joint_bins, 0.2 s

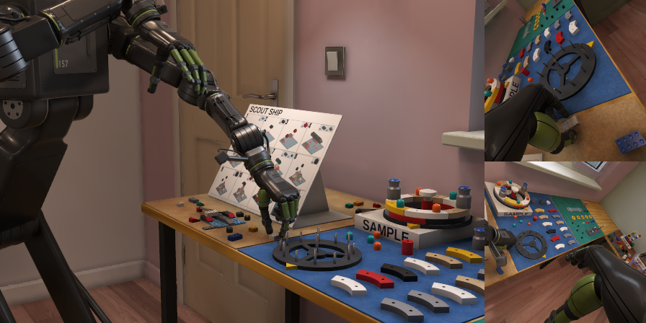R joints 75 43 -57 117 -125 99 -120, 492 -167 347, 0 0 -100, 100 0 0, 96, tips 15 -12 123, 21 106 124, 4 106 125, -13 107 122, -28 104 102. L joints 63 4 -90 41 51 -35 34, 638 11 19, 0 0 -100, -94 34 0, 12, tips 15 -28 124, 15 -65 125, 6 -43 74, -10 -40 66, -22 -39 59. Torso joints 468. Base. Camera 1139 -1251 416, -41 89 -17, 91 42 -1

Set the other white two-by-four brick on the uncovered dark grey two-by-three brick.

128 128 128 128 128 128 128 255 128 128 128 128 128 128 128 128 128 128 128 128 128 128 128 126 125 128 122 130 131 124 31 128 128 128 128 128 128 128 128 128 128 128 128 128 128 128 128 128 128 128
